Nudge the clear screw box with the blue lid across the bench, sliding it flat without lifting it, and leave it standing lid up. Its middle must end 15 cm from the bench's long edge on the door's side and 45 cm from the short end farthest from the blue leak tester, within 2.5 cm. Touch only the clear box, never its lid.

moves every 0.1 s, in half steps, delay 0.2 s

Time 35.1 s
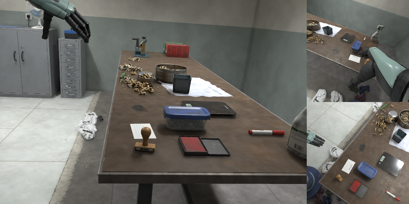C518 R437514445500591542599494514096t515488623i521606624m504606625r487607622l472604602e363452335

hold
Rm500498500
Ri498500500m500481499r500489501l500498501
Ri496500500m500456485r500458494l502476507
Ri495500500m502445462r502437467l506446496
Rm502460457r503450448l507439468
Ri498500500m502483470l505462455
Rl501490465
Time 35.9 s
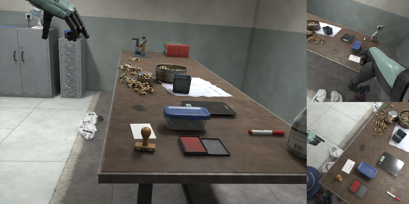C518 R436514445500591542599494514073t515488623i516605624m505547591r489543590l477549597e363452335

Rm500499494l500501487
Rt500501500i500499500m500500495r500501495l500501494
R513504500t500512501i500489501
R534510502502500501500t500514501i500487501
R567520507507500502500t500507502i500493502
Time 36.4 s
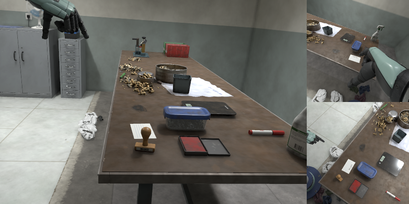C518 R437514445500591542599494514066t515491624i515601625m506544575r490540567l478539561e363452335

R597530508509500503500t500516501i500483501m500500497r500500497l501501498
R618542510512502505500t500507500i500492500m500500499r500500499l500500499
R629548511512502505500t501518499i501483499m500500498r500500498l500500498
R619546507509502503500t502526496i502476496m500500497r500500497l500500497
R600540505509502501500t499494499i499508499m500500502r500500501l500500501
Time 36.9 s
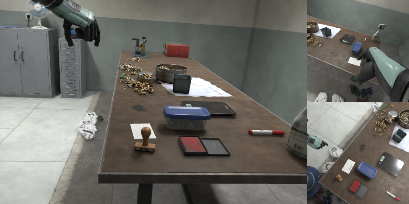C518 R454520447497588547599496513037t515511625i516581626m506544573r490540565l479539558e369448348

R578534503t499484500
R568530502506502500500r500500502l500500502
R564530503i500506500r500500501l500500501
R564528503504502501500
R564530503504502501500
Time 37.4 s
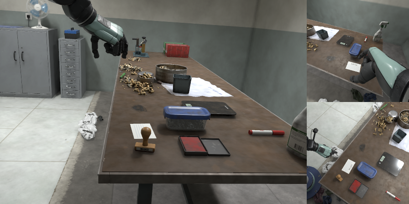C518 R471528448496586551599497512047t515505625i515589625m506543574r490540565l478539559e375445366

R564530503506500500500e527508596
R568536504507500502500
R586546507509500501500
R605558508511502503500
R617568508511502503500
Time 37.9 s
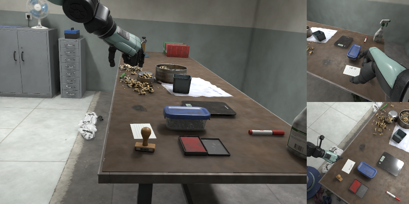C518 R485534449495584554599498512048t515504624i515589625m506544574r490540566l478539560e382447386

R622572509511502503500
R622576509511502503500
R621578511514502504500
R619578512514502504500
R617580512514500504500
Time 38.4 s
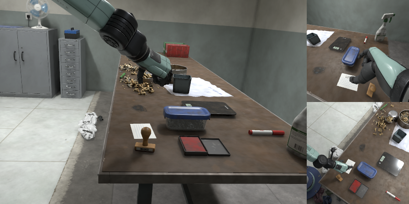C518 R506547451494580559599499511048t515504624i515589625m506544574r490540566l478539560e400455401

R615580515514502504500
R609580515514502504500
R599574516512502505500e597588525
R584564514511502503500
R565550516509502501500
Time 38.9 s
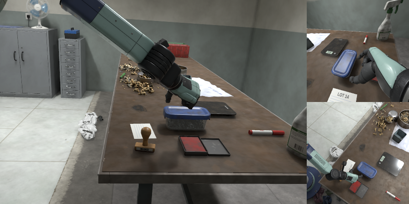C518 R531564454491574567599502511048t515504624i515589625m506544574r490540566l478539560e429474411

R545538511507502502500
R530524510
R519516507504500501500
hold
R505504503
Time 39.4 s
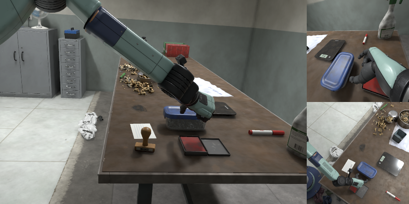C518 R541572457490571570599503510048t515504624i515589625m506544574r490540566l478539560e439484412

hold
hold
R502516499498500501500
R502532501
R502550506494500500500
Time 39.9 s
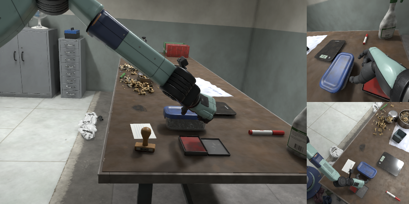C518 R541572457491570571599503510048t515504624i515589625m506544574r490540566l478539560e439485412

R501560510491500499500e510532520
R499562517489500497500
R496560522487500498500
R494548529
R493536531
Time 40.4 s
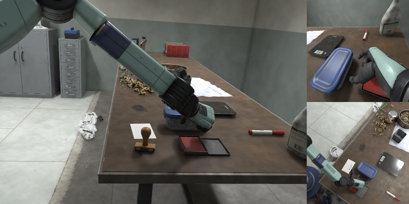C518 R542584459491574567599503510048t515504624i515589625m506544574r490540566l478539560e442491415

R493522531
R492514530
R493508531500496500500
R495504533500492500500
R500500534500484500500
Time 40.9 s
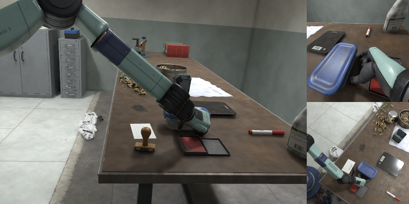C518 R540589465491576565599503510048t515504624i515589625m506544574r490540566l478539560e442494419

R500500535500478500500
R502500539500470500500
R500500540500468500500
R500500540500466500500e522542504
R496500541500466500500t501501500
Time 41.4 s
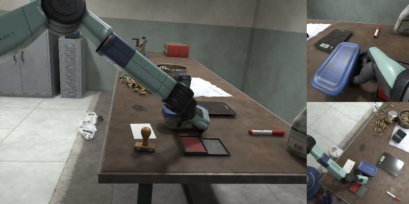C518 R540589472481576562597503526048t514504624i515590625m506544574r490540566l478539560e444499419

R494500542500466500500
R490500543500466500500
R488500541502466501500
R486500542502466501500t501500500
R481502541502466501500i501498500
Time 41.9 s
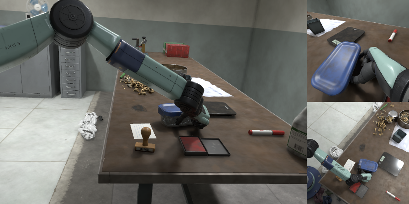C518 R538589480467576556588503548047t515505624i515590625m506544574r490540566l478539560e449507419

R479500542502464501500
R471500542503464503500
R467500543505466503500t501500500
R461500543506466505500
R457502543506468506500
